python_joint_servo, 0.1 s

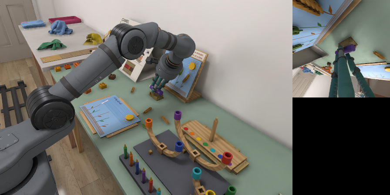R joints -20 20 53 59 10 84 -36, 690 214 788, 1 53 -84, -1 -84 -53, 28. Torso joints 573. Base. Camera 179 -456 1276, 47 69 -55, 83 -56 1
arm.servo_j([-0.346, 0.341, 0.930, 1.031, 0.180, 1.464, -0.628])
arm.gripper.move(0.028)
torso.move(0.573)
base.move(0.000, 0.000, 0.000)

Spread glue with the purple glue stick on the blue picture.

arm.servo_j([-0.361, 0.358, 0.947, 1.060, 0.206, 1.415, -0.640])
arm.gripper.move(0.022)
